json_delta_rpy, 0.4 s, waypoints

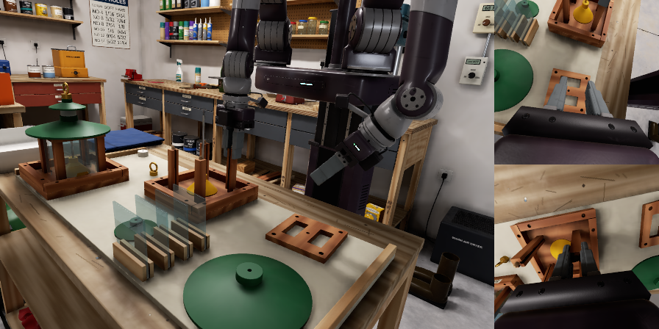R 350 23 943, 1 0 -100, -22 98 0, 19. L 301 289 962, 22 -61 -76, -94 -34 0, 36. Base. Camera 810 690 1175, -58 -75 -31, -80 59 7

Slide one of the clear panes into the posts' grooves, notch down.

{"right": {"position": {"x": 0.1, "y": -0.4, "z": -8.3}, "grip": 0.00}, "base": {"forward": 0.1, "left": 0.1, "turn_left": 0.0}}
